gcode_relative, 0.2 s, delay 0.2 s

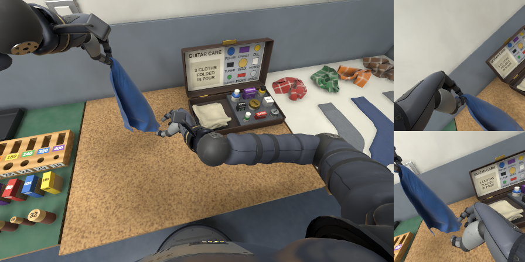R 456 51 198, 29 77 -56, 94 -34 0, 23, tips 15 20 124, 15 73 125, 6 44 74, -10 40 66, -21 39 60. L 544 153 382, 33 -5 -94, -93 14 -34, 0, tips 16 -39 123, 17 -53 124, 7 -45 62, -10 -43 56, -22 -42 51. Base. Head -8 55. Camera 122 -10 626, 57 -8 -82, -14 -99 0

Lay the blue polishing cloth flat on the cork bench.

T1 G91 G1 X-0.1 Y24.2 Z-1.0 A2.4 B-0.6 C-3.5 S22.1
